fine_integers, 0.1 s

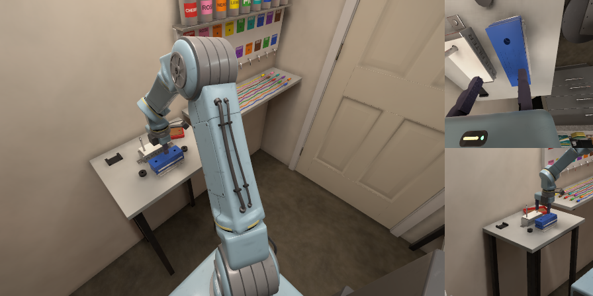R 542 -98 97, 3 0 -100, -100 -1 -3, 66. Base. Camera -2 128 635, 52 -50 -69, -70 -72 0
54193,-9760,9715,-22128,21962,-282,6587,0,0,0

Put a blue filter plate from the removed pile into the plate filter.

52454,-9720,9316,-22238,22075,8,6586,14,3,-1
